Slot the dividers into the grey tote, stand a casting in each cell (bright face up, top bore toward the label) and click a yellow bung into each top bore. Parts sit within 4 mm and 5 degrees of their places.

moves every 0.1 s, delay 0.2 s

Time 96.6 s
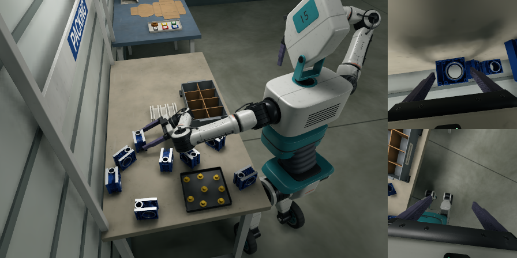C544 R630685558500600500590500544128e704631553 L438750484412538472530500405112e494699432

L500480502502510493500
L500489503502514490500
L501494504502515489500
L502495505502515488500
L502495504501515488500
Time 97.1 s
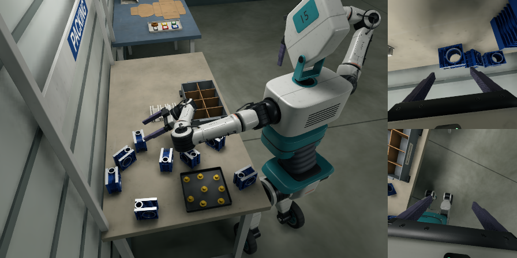C544 R630685558500600500590500544128e704631553 L441740486413548486516499401112e495688423

L501496503500516488469
L501496503499516488500e515480479
L501496502499515488500e514485482
L500496502498515488500
L499496501497516489500
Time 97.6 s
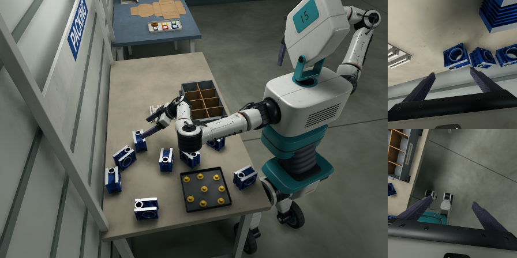C544 R630685558500600500590500544128e704631553 L442737488426566510486499401110e502674409

L499497501497516489500
L498499500496515489500
L497500499495515489500
L497501499495516489500
L497502498494516490500
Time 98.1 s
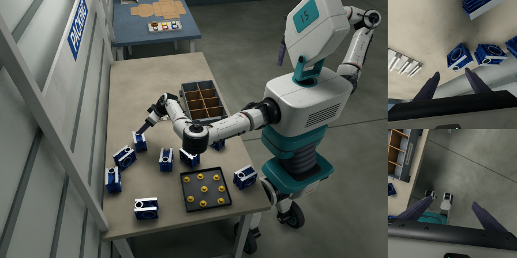C544 R630685558500600500590500544128e704631553 L441735488447581524458500409081e507669404

L497502497493516491500
L497503497493516491500
L497503497492515491500
L497503497491515492500
L497503497491516493500
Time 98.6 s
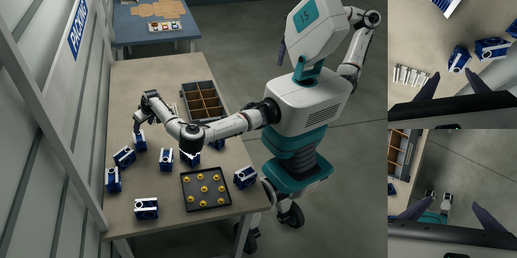C544 R630685558500600500590500544128e704631553 L439736487474593526430500428081e501675411

L496502496491516494500
L495502495490515494500
L495503494489515494500
L494503494489515495500
L490503494490513496500
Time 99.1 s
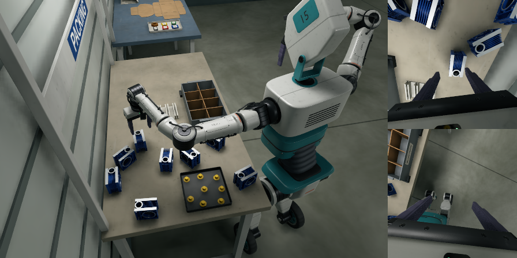C544 R630685558500600500590500544128e704631553 L437737485491598515414500449081e495685423

L488502494491511498500
L492501496494507499500
hold
hold
hold
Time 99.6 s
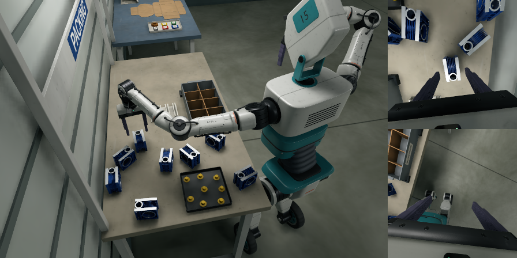C544 R630685558500600500590500544128e704631553 L433739483501600500405501470081e491690440

L500511501
L501521502
L501525502
L500524501
L500517501
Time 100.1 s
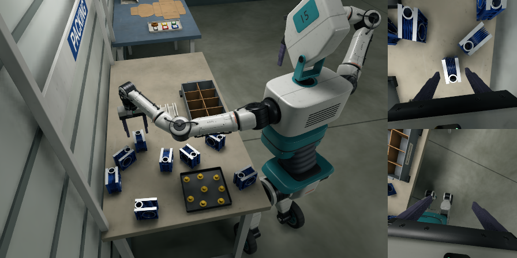C544 R630685558500600500590500544128e704631553 L433743483500600500405500470081e492692439

L500509501501500500460
L500504500500500500460
L500501500500500500460
hold
L500500500500500501460
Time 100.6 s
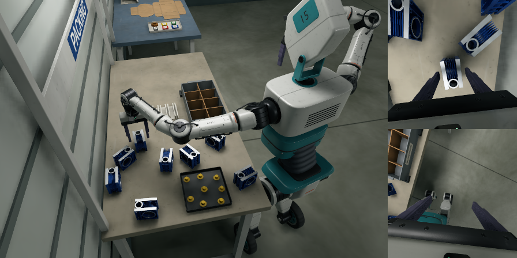C544 R630685558500600500590500544128e704631553 L433751483500600500405500470081e492694438

L500500499500500501460
L500498499500500500490
L500491500500500500490
L501481503500501500490
L507468507500504500500
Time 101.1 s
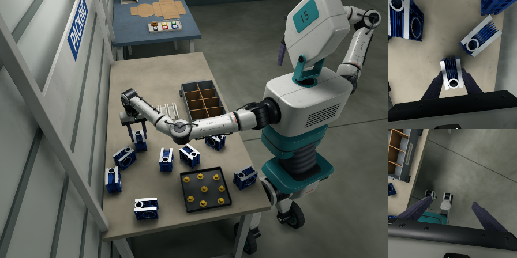C544 R630685558500600500590500544128e704631553 L433751483500600500405500470055e492693438

L514458514500507500500
L524458524500512500500
L534465533500518500500e498495510
L540474539500523499500e499496511
L542482542500526499500e498496516
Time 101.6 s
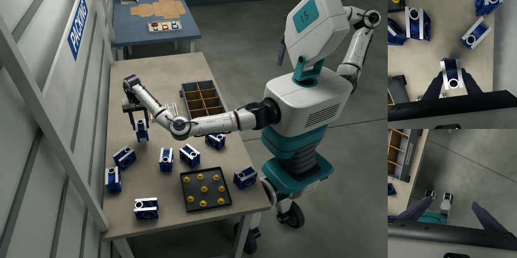C544 R630685558500600500590500544128e704631553 L440734489500600500402500481055e491690440

L543489544500526499500e498496519
L545493544500526499500e499496519
L545496544501527499500e499497524
L545498544501527499500e500495524
L545500544500526499500e500486527
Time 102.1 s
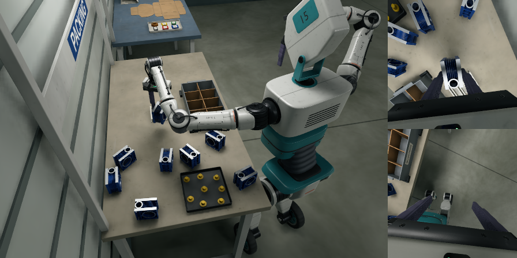C544 R630685558500600500590500544128e704631553 L463725512499600499404500528055e491688449

Re501500500 L544499544500526500500e502481528
Re502500500 L544499544501526500500e504482531
L544500544501526499500e507485535
L544500544500526499500e510490538
L544499544501526500500
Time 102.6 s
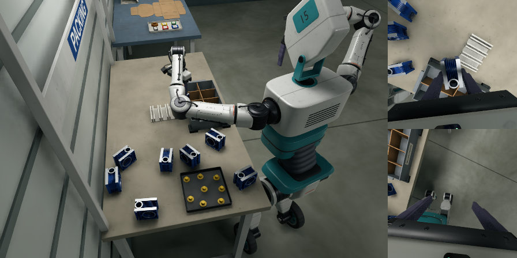C544 R630685558500600500590500544128e704631553 L488724535500600500430500571055e492681465

L544500544501524500500
L543502543500521500500
L541503541500516500500
L538504537501510500500
L528506528501505500500e518498524
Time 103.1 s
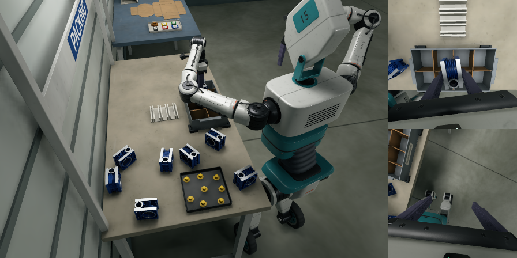C544 R630685558500600500590500544128e704631553 L513725559500600499470501595055e501678488

L518507518501502500500
L508504509
hold
L500499500
hold
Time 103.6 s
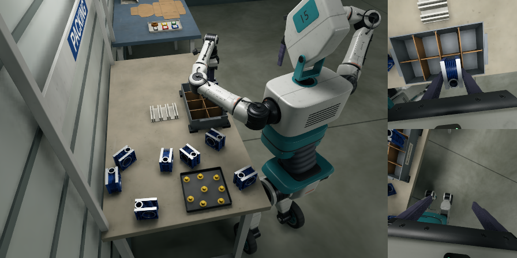C544 R630685558500600500590500544128e704631553 L527728572500600500480500598055e510678501

hold
L501503499
L501509499500500501500
L501516500
L500522500
L500528500
